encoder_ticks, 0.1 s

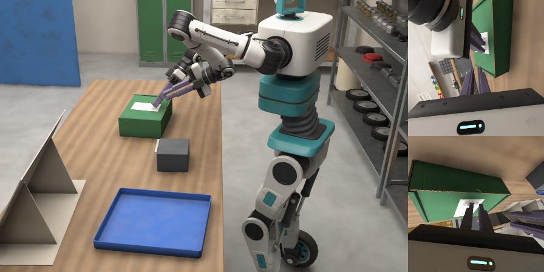R joints 70 4 -83 76 -119 44 43, 544 202 102, 34 64 -69, -60 71 37, 15. L joints 111 21 -136 136 -141 103 -123, 465 231 167, 79 42 -45, -42 -17 -89, 11. Torso joints 387. Base. Camera -499 1696 868, 43 -78 -45, -87 -48 2
2845,2089,1099,2909,689,2552,2536,15,3310,2286,495,3596,449,3221,653,11,387,0,0,2048

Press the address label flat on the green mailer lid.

2841,2083,1096,2897,696,2552,2529,16,3311,2288,494,3595,448,3217,651,11,386,0,0,2048
